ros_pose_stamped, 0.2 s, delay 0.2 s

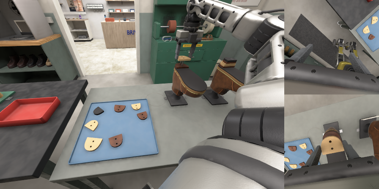R 408 -564 1053, 0 0 -100, -51 -86 0, 64. L 313 323 1198, 0 0 -100, 0 -100 0, 110. Base. Head -38 40. Camera 107 -52 1248, 61 -47 -64, -61 -79 0
right_pose: {position: {x: 0.4084, y: -0.5643, z: 1.0532}, orientation: {x: 0.964, y: -0.264, z: 0.002, w: 0.000}}
right_gripper: {position: 0.0638}
left_pose: {position: {x: 0.3130, y: 0.3235, z: 1.1983}, orientation: {x: 1.000, y: 0.000, z: 0.000, w: 0.000}}
left_gripper: {position: 0.1100}
base: {forward: 0.0000, left: 0.0000, turn_left: 0.000}
head: {pan: -0.658, tilt: 0.695}

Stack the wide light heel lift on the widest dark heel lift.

right_pose: {position: {x: 0.4084, y: -0.5641, z: 1.0364}, orientation: {x: 0.965, y: -0.264, z: 0.002, w: 0.000}}
right_gripper: {position: 0.0543}
left_pose: {position: {x: 0.3130, y: 0.3234, z: 1.1983}, orientation: {x: 1.000, y: 0.000, z: 0.000, w: 0.000}}
base: {forward: -0.0002, left: 0.0000, turn_left: 0.000}
head: {pan: -0.657, tilt: 0.694}
